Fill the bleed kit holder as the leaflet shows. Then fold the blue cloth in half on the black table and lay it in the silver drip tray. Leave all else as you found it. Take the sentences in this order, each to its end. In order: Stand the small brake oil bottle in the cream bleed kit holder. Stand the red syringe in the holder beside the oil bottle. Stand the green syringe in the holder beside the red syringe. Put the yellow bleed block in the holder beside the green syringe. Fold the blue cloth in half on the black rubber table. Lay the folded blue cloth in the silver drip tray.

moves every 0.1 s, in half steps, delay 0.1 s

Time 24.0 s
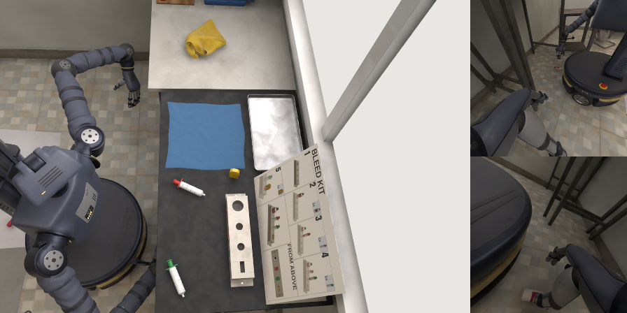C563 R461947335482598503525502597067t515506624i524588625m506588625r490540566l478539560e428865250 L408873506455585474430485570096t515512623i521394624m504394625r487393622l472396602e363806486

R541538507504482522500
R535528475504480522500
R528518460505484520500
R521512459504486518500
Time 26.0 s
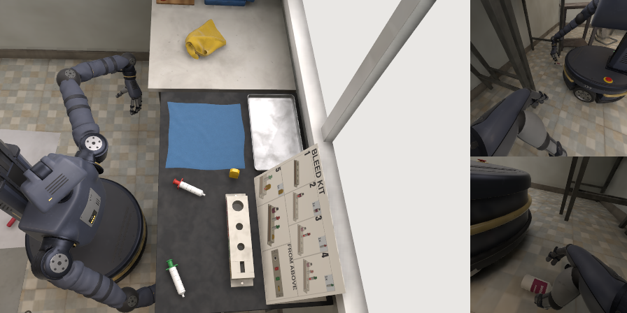C563 R473975329454589501502500600067t515506624i524588625m506588625r490540566l478539560e440888277 L408890506455585474430485570096t515512623i521394624m504394625r487393622l472396602e364821486

R500538500e499540498 L500538500e499538498
R500534500e499538494 L500534500e497538499
R500526500e500534487 L500526500e496534497
L500512500
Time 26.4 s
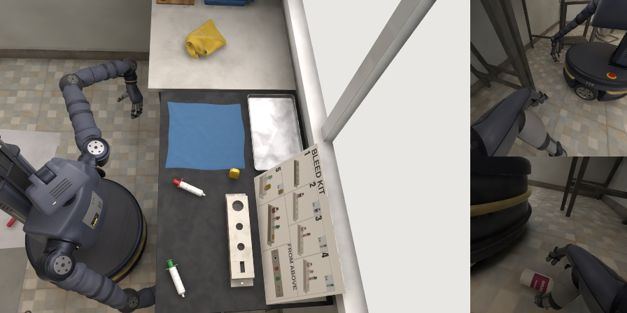C563 R473983329454589501502500600067t515506624i524588625m506588625r490540566l478539560e440897277 L408899506455585474430485570096t515512623i521394624m504394625r487393622l472396602e364830486

hold
R500500500
hold
hold
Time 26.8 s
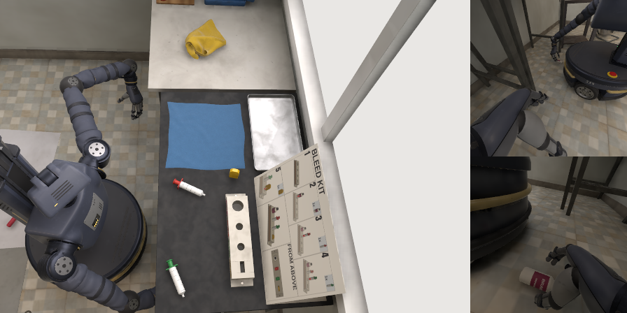C563 R473984329454589501502500600067t515506624i524588625m506588625r490540566l478539560e440899275 L408900506455585474430485570096t515512623i521394624m504394625r487393622l472396602e364832486

R500510500499498498500
R498522501
R498530501500498500500
R500532500
